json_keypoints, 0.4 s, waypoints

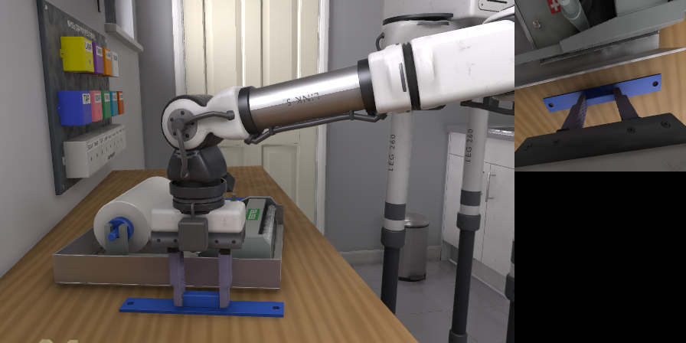R 692 78 19, 0 -1 -100, -85 52 0, 48. Base. Camera 861 564 278, -45 -87 -19, -89 46 -1
{"arm": {"points": [692.3, 79.1, 139.2, 720.9, 60.6, 19.2, 663.4, 96.1, 19.1]}, "base": [0.0, 0.0, 0.000]}

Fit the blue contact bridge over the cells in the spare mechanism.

{"arm": {"points": [692.4, 79.2, 163.2, 716.7, 63.4, 43.3, 667.8, 93.6, 43.1]}}
